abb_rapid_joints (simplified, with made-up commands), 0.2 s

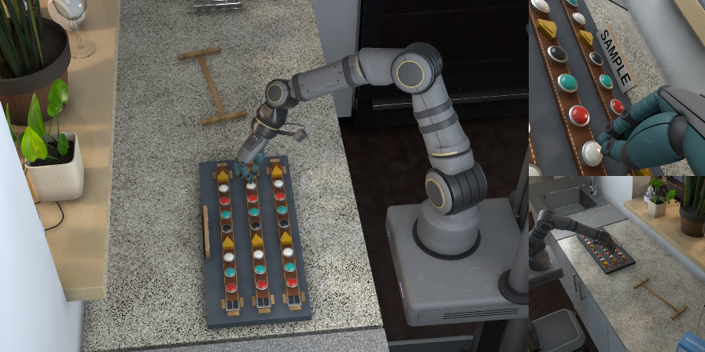R joints 68 30 41 100 21 42 -80, 483 -171 61, 0 0 -100, 85 53 0, 0, tips 13 40 103, 20 44 105, 5 41 104. Torso joints 579. Base. Camera 512 1194 1481, -3 -69 -72, -100 7 -3
MoveAbsJ [68.0,30.0,40.9,99.7,21.1,42.3,-79.9], v10, fine, tool0;
g_MoveTo 0.0;
Set_thumb [13.2,39.5,103.0];
Set_index [19.8,43.9,105.4];
Set_middle [4.8,41.0,104.2];
Set_torso [578.7];
Set_base [0.0,0.0,0.0];

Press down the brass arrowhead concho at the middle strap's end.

MoveAbsJ [68.2,30.4,40.5,99.0,20.9,42.6,-79.9], v20, fine, tool0;
Set_thumb [14.1,48.6,99.2];
Set_index [18.1,37.4,102.8];
Set_middle [4.6,37.0,102.1];
